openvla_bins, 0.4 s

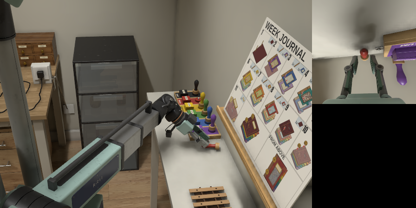R 200 149 1462, 74 63 23, 18 -52 84, 34. Base. Camera 1788, 3 -85 -53

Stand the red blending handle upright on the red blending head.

128 134 132 128 127 128 90 128 128 128
